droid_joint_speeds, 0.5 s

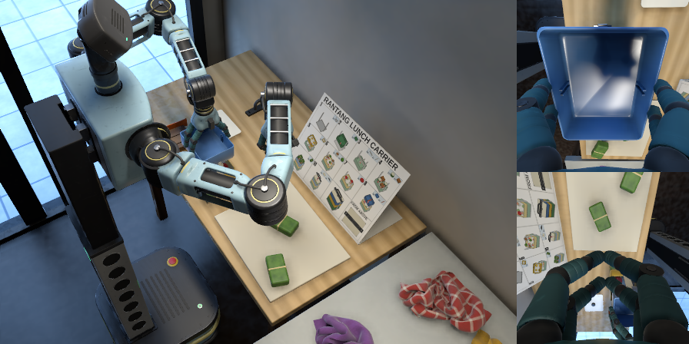R joints 94 64 -85 120 -84 96 56, 408 -235 1148, 0 0 -100, -100 -1 0, 0, tips 19 -5 130, 19 8 131, -19 10 130, -19 -4 130. L joints 89 22 -102 121 -98 80 101, 313 13 1028, 0 1 -100, 100 1 0, 112, tips 19 66 130, 19 -66 130, -19 -66 130, -19 66 130. Torso joints 830. Base. Camera -182 -1055 2312, 34 53 -78, 84 -54 0

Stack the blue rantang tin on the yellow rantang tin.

[0.00, 0.00, 0.00, 0.00, 0.00, 0.00, 0.00, 0.99, 0.000, 0.000, 0.000, 0.000, 0.000, 0.000, 0.000, 0.000, 0.000, 0.000, 0.000, 0.000, -0.09, -0.01, -0.11, -0.05, -0.16, -0.09, 0.00, 0.10, 0.000, 0.000, 0.000, 0.000, 0.000, 0.000, 0.000, 0.000, 0.000, 0.000, 0.000, 0.000, 0.000, 0.000, 0.000, 0.000]
